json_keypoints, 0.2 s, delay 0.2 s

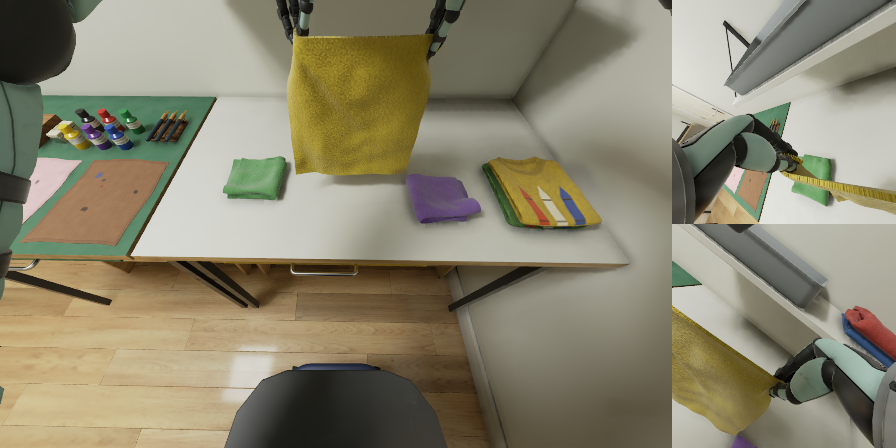R 640 -148 1084, 0 21 -98, 100 1 0, 0, tips 11 30 105, 18 39 105, 3 39 106. L 641 55 1089, 0 4 -100, -70 -71 -3, 0, tips 9 -33 106, 18 -43 106, 8 -45 107. Base. Head 0 41. Camera 219 -1 1225, 54 0 -84, 0 -100 0
{"right": {"points": [639.9, -173.6, 1201.3, 630.1, -148.3, 1084.0, 650.1, -148.1, 1084.1], "thumb": [10.6, 30.0, 105.1], "index": [18.2, 39.5, 104.7], "middle": [3.2, 39.4, 105.7]}, "left": {"points": [641.1, 51.0, 1209.2, 634.4, 48.1, 1089.0, 648.4, 62.4, 1089.5], "thumb": [9.3, -33.2, 105.6], "index": [18.4, -42.5, 105.7], "middle": [7.6, -44.9, 106.7]}, "base": [0.0, 0.0, 0.000], "head": [0.001, 0.722]}

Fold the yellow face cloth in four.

{"right": {"points": [641.2, -173.6, 1205.0, 631.1, -150.2, 1087.3, 651.4, -150.1, 1087.4], "thumb": [15.8, 60.2, 90.6], "index": [15.4, 21.8, 95.3], "middle": [4.0, 30.0, 99.8]}, "left": {"points": [641.4, 48.6, 1207.8, 634.3, 47.9, 1087.6, 648.3, 62.2, 1088.3], "thumb": [15.8, -65.6, 90.2], "index": [15.7, -23.0, 95.8], "middle": [4.5, -33.3, 100.4]}, "base": [-0.1, 0.0, 0.000], "head": [0.000, 0.722]}
